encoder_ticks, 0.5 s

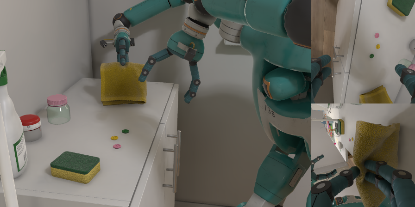R joints 111 133 -121 84 -8 81 -114, 318 -542 123, 43 75 -51, -27 -44 -86, 7, tips 0 -14 146, 12 10 147, -12 9 146. L joints 129 24 -73 103 -98 79 73, 404 -177 160, 29 -28 -91, 74 -53 40, 110, tips 0 64 146, 12 -62 147, -12 -63 147. Torso joints 386. Camera 895 457 429, -54 -75 -37, -81 58 1
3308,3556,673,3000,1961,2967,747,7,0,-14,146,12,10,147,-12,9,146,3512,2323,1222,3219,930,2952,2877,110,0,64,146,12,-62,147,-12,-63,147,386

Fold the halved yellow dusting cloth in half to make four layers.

3307,3572,705,3024,1945,2959,774,0,0,-9,144,12,8,145,-12,7,145,3512,2323,1222,3219,930,2952,2877,110,0,64,146,12,-63,147,-12,-63,147,386
